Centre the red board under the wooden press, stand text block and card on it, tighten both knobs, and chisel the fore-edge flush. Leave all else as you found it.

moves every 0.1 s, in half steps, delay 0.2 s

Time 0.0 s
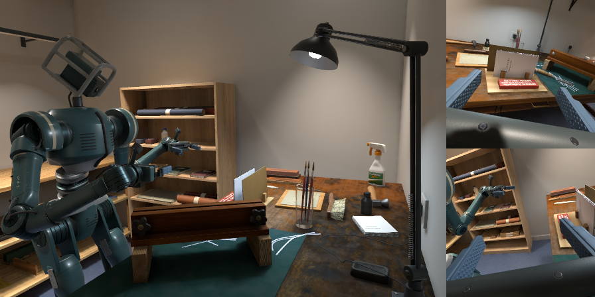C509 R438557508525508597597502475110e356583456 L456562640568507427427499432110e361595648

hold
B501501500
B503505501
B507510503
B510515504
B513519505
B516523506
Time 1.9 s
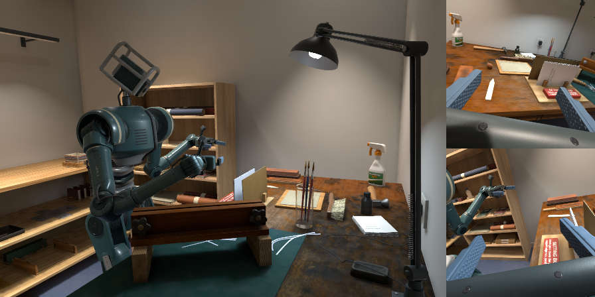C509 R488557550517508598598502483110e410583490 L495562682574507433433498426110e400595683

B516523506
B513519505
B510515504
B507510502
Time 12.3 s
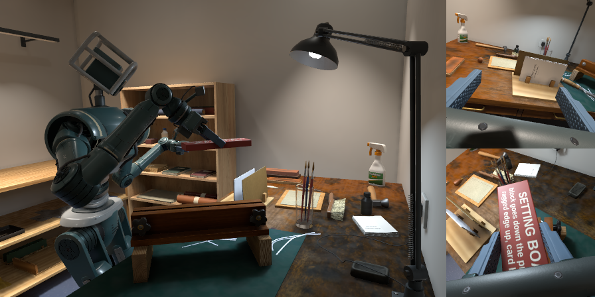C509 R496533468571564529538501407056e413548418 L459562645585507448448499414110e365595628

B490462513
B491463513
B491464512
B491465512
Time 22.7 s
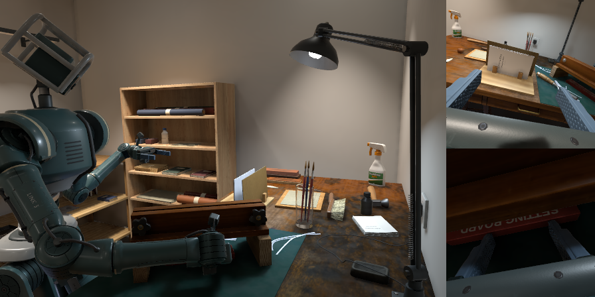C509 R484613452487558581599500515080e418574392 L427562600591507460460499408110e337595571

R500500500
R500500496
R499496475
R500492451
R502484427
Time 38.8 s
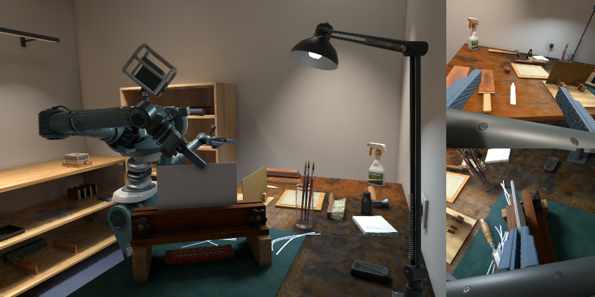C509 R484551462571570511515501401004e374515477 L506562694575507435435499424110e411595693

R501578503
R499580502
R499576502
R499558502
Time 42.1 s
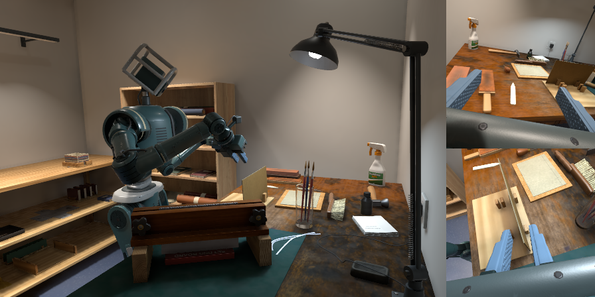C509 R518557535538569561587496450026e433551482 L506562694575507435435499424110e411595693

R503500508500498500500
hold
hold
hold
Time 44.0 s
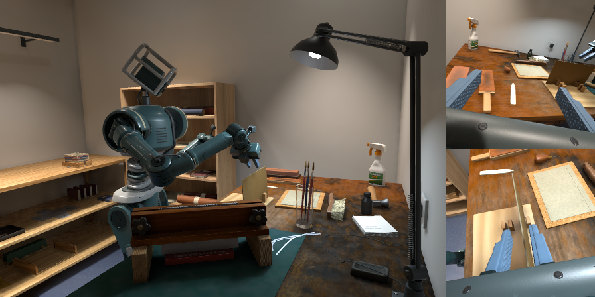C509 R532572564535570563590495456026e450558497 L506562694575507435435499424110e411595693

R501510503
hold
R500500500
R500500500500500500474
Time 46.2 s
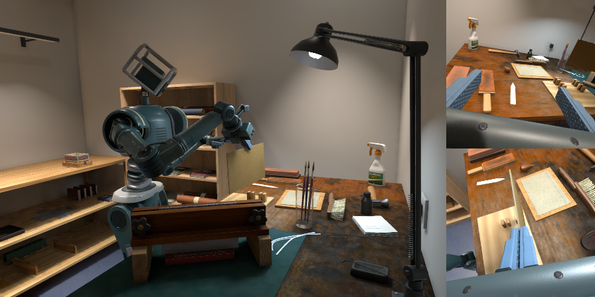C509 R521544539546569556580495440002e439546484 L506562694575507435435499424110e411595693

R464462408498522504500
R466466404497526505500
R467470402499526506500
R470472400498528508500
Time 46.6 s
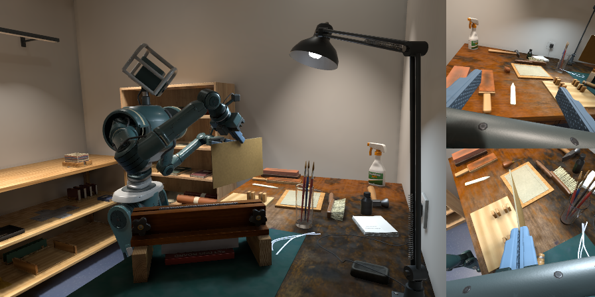C509 R513536518552572546568497427002e427540477 L506562694575507435435499424110e411595693

R471476398498530508500
R472480396497532510500
R471484395497534510500
R471484393495534509500
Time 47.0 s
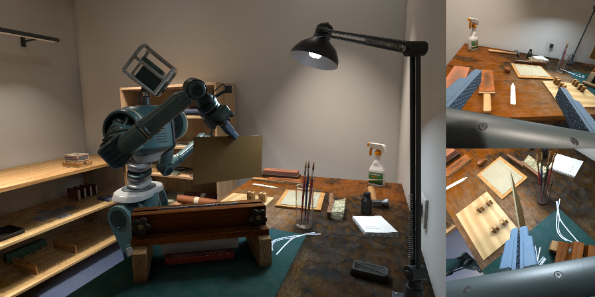C509 R507531498556575534552500415002e417535474 L506562694575507435435499424110e411595693

R471486393495534511500
R472488396496534512500
R474492401497534510500
R480508425498526508500
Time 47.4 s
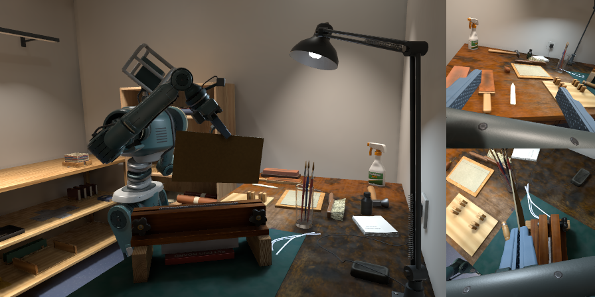C509 R501528475557581517528500404002e412531472 L506562694575507435435499424110e411595693

R487524455497514505500
R495522479499506502500
R498508495500502500500
hold
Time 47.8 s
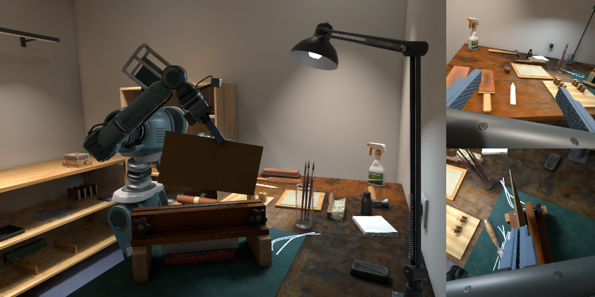C509 R498531463555583509515500401002e409531472 L506562694575507435435499424110e411595693

hold
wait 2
R501500503
hold
R502500501
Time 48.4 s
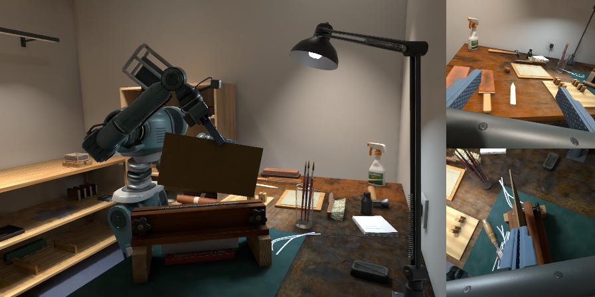C509 R498531463555583509515500401002e409531472 L506562694575507435435499424110e411595693

hold
hold
hold
R498510499
R499522497
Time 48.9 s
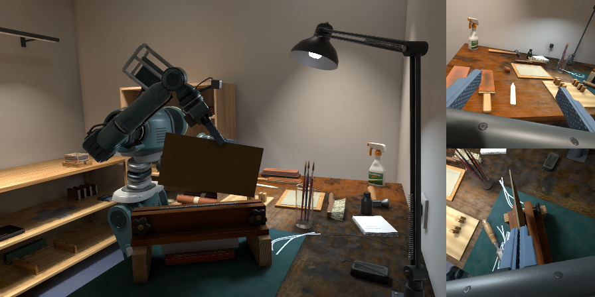C509 R498531463555583509515500401002e409531472 L506562694575507435435499424110e411595693

R499524497500502500500
R499518497
R500508496
R499504493
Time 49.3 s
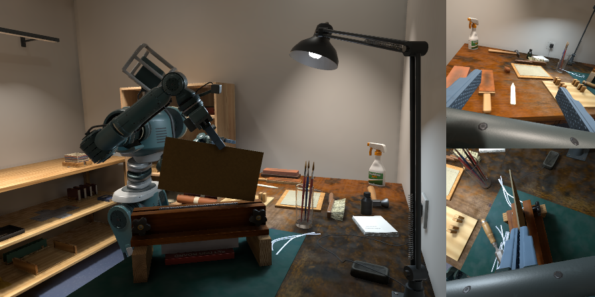C509 R498536463555583508514500401002e407532472 L506562694575507435435499424110e411595693

R492506494501500498500
R480512494502500492500
R465518493501500485500
R454524492502500483500
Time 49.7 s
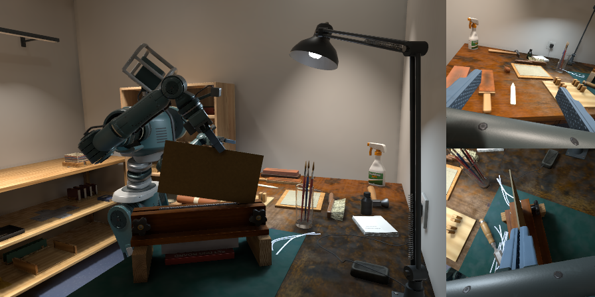C509 R497537462556582509514501401002e402532472 L506562694575507435435499424110e411595693

R452526493501500480500
R455526495501500480500
R471516496502500487500
hold
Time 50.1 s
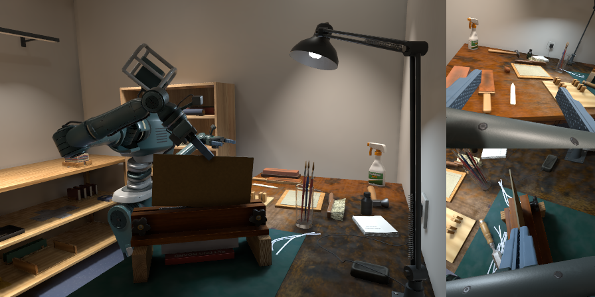C509 R488543460567573510514500401002e379522475 L506562694575507435435499424110e411595693

R500502500500500500500
hold
hold
R500498500
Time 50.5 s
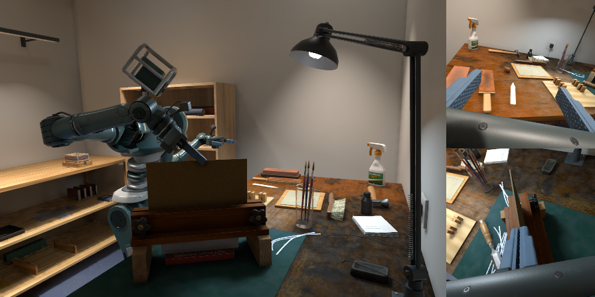C509 R485544460570571511514500401002e376520476 L506562694575507435435499424110e411595693

hold
R500514500
R496540500
R495564502499500497500
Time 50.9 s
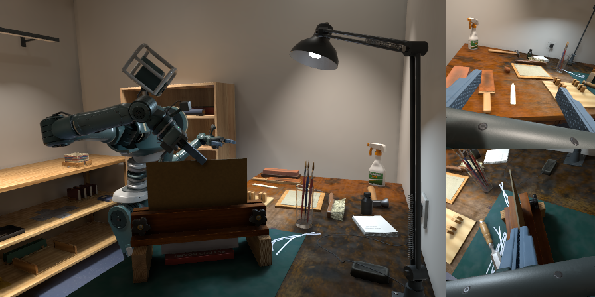C509 R485545460570571510514500401002e376520476 L506562694575507435435499424110e411595693

R496580503
R497588501
R500588500
R499574502
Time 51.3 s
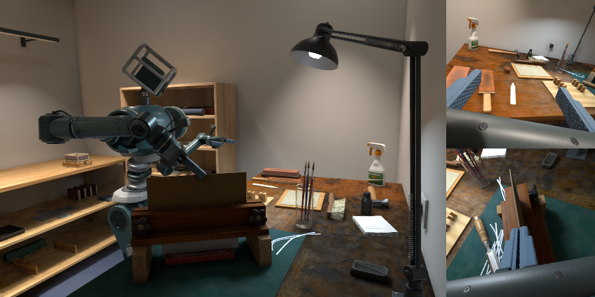C509 R484559460571570510514500401002e374518477 L506562694575507435435499424110e411595693

R499550502
R499526502
hold
hold
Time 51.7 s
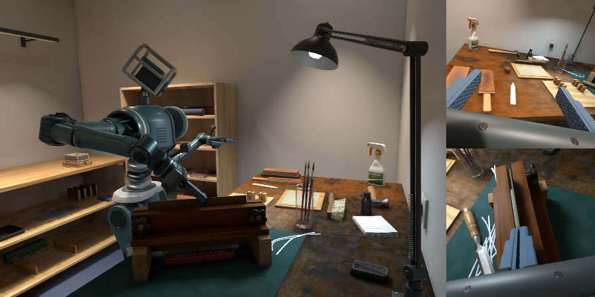C509 R484574461571570510515500401002e375519476 L506562694575507435435499424110e411595693

R500500500
hold
R500500500500500500519 L500500500500500500460
L500500500500500500460
L500500500500500500460
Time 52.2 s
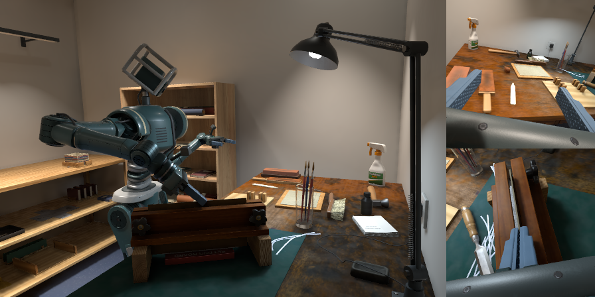C509 R484574461571570510515500401006e375519476 L506562694575507435435499424108e411595693

L500500500500500500460
L500500500500500500460
L500500500500500500460
L500500500500500500460
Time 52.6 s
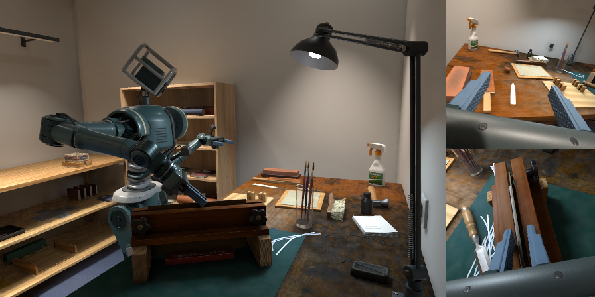C509 R484574461571570510515500401021e375519476 L506562694575507435435499424077e411595693

L500500500500500500460
L500500500500500500460
L500500500500500500460
L500500500500500500464
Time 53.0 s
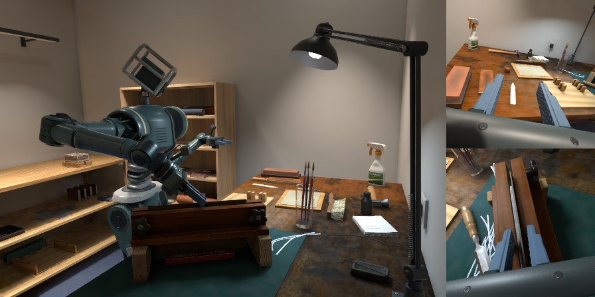C509 R484574461571570510515500401021e375519476 L506562694575507435435499424041e411595693

hold
hold
hold
hold
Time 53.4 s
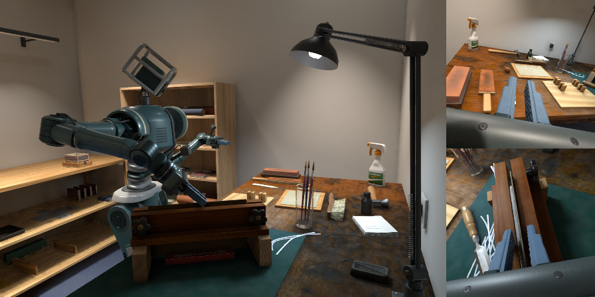C509 R484574461571570510515500401021e375519476 L506562694575507435435499424005e411595693

hold
R500486500
R500460500
R507436508502502501500e495500502
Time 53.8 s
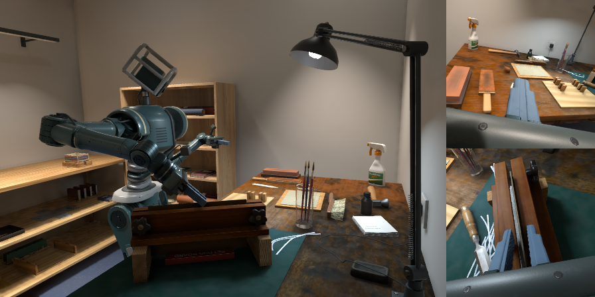C509 R484574461571570510515500401021e375519476 L506562694575507435435499424000e411595693

R519422521502508505500e506510496
R537436541502514510500
R555470560504522513500
R567496570506528514500
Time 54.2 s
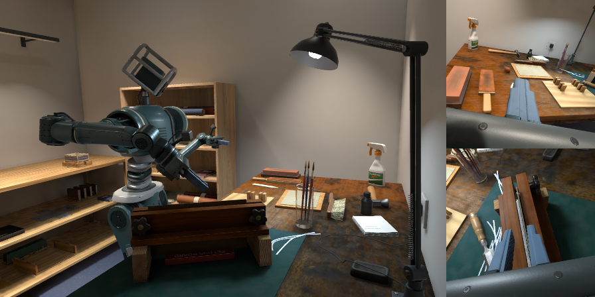C509 R487559464569572508510501401021e377521475 L506562694575507435435499424000e411595693

R571504572503530515500
R568504573503530515500
R568504573503530515500
R567506575503530515500
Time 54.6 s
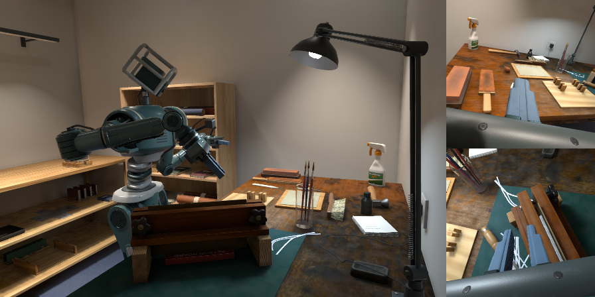C509 R503558481560580496487504401021e400536472 L506562694575507435435499424000e411595693

R567506575503530515500
R566506577503530515500e629510541
R566506577505530516500
R566504577505530516500
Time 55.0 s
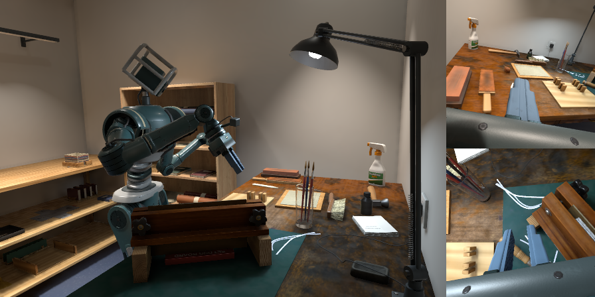C509 R516559496550586486467504406021e429542479 L506562694575507435435499424000e411594693

R565506578503528515500
R557504569503524513500
R544504554502520510500
R527502532502512505500
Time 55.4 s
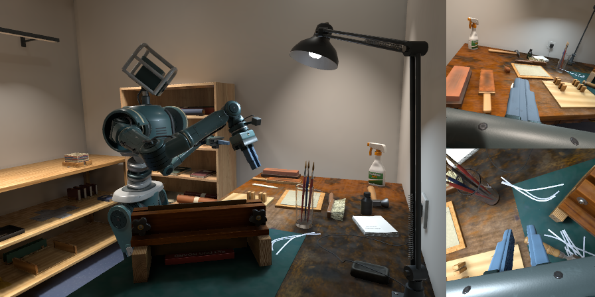C509 R532560514534592479445501416021e453540494 L506562694575507435435499424000e411594693

R511500514
hold
hold
hold
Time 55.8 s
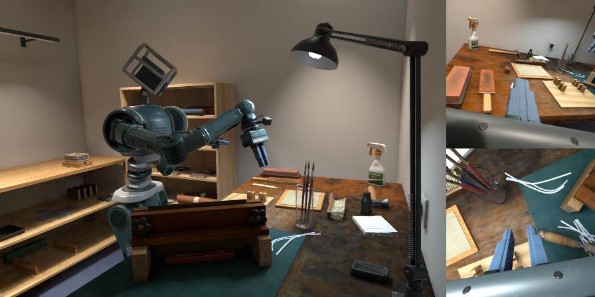C509 R536560519530593478440500420021e458539499 L506562694575507435435499424000e411594693

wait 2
L503500499
L506498496
L513496493
L520496488501502498500
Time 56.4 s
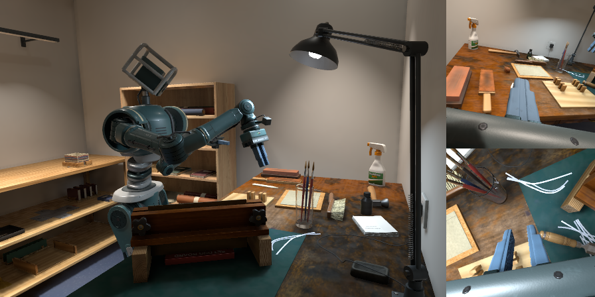C509 R535560519530593478441500420021e458539498 L507562694575507435435499424000e411594693

L528494485502502496500
L534492482500502496500
L540490475500502496500
L544486471503502495500
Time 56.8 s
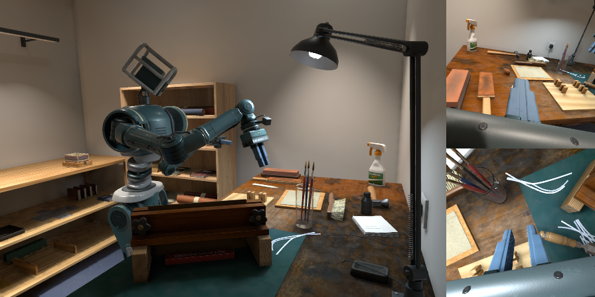C509 R535560519530593478441500420021e458539498 L512561691575506434434500425000e416595694

L549482466503502495500
L551480461504502493500
L554478456505502491500
L556474452507502490500e549494518
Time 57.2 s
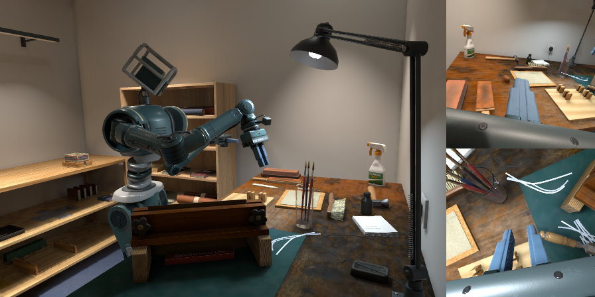C509 R535560519530593478441500420021e458539498 L522557684574505432432504427000e425595697

L557470446507502490500e552490522
R500500500 L557466441508502488500e555488519
L554460438510500485500e559484517
L552458434513500484500e559480517
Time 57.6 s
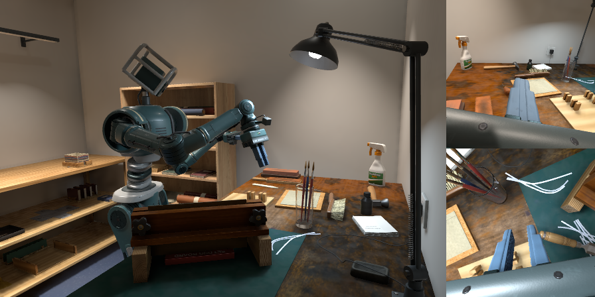C509 R535560519530593478441500420021e458539499 L536550671572502431431515429000e436593701

L547456430514500482500e561474518
L544454428514500478500e560470519
L539454428515500476500e560466519
L536452431518498473500e560462519
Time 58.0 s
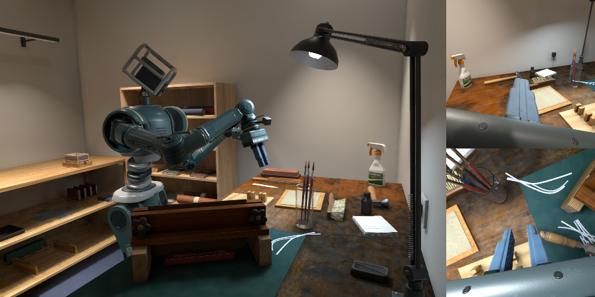C509 R535560518530593478441500420021e458539499 L546542658572500431434529431000e450588705

L534450434520496465500e559458517
L535444441523492455500e554456512
L536432451527484442500e555458506
L533418463530478428500e551464497
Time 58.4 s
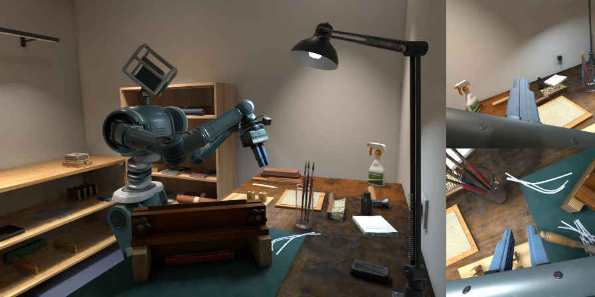C509 R535560518530593478441500420021e458539499 L555531643573493432445553436000e463579708

L524412472533474418500e546474490
L510410476533472414500e540482482
L496412473532470411500e539488477
L479416467533470409500
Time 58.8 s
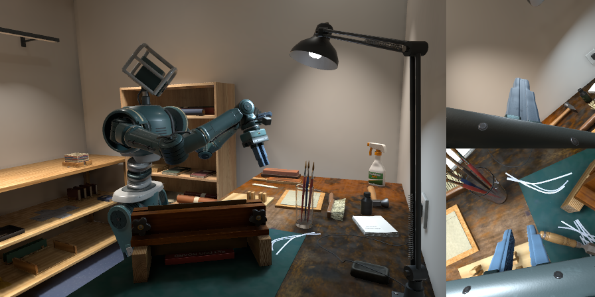C509 R535560518530593478441500420021e458539498 L561513635573467440495585448000e473572706

L465424455536472408500
L451434446538472407500
L442450434539472406500e535484471
L434466423539476406500e535486466
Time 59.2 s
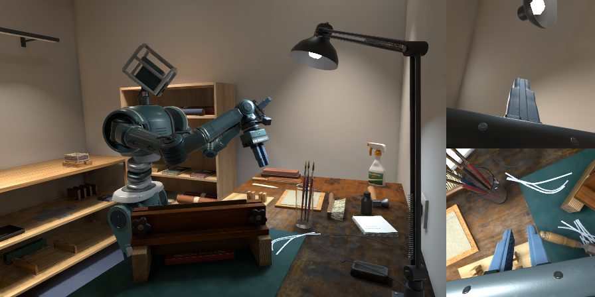C509 R535560518530593478441500420021e458539499 L556495626552439441563575478000e482570701

L427484413539480406500
L425504410540482404500
L428524407542484405500e533476470
L435544408543486407500e532476467
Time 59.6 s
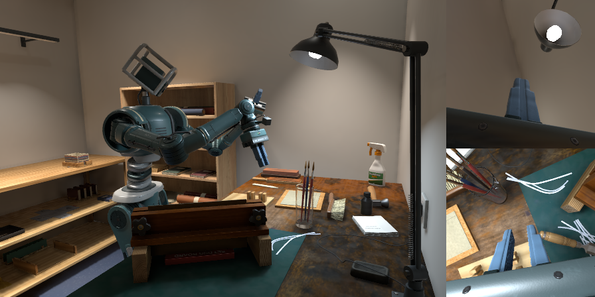C509 R536560518530593478441500420021e458539499 L541489608515434426599515507000e489565694

L444562413543490407500e529472470
L453576420545494408500e528468472
L467588429545498413500e527466473
L479594440547500416500e527464473
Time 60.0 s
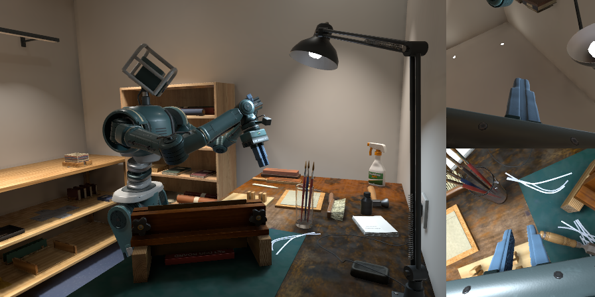C509 R536560518530593478441500420021e458539499 L526502586481468407577436506000e496560686

L494596454547502421500e524464474
L507598468548504424500e522464475
L521594481548506428500e519464476
L531586496550506433500e517466475
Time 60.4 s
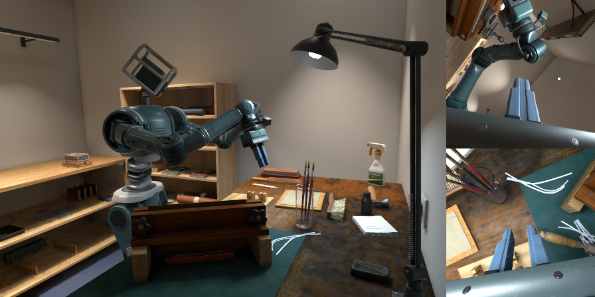C509 R535560518530593478441500420021e458539498 L524521576474511404533408480000e501552681

L539578507550506438500e516464477
L545568517549508444500e514462482
L550556525546508449500e512466481
L551544533546506454500e510470480
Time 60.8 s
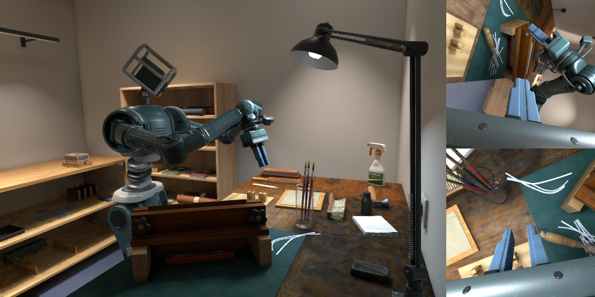C509 R535560518530593478441500420021e458539499 L531539576486556418485417446000e505545676

L552532535543504459500e509468482
L549522536541502463500e506474483
L545514539539502468500e506476485
L541506539536502473500e504478488
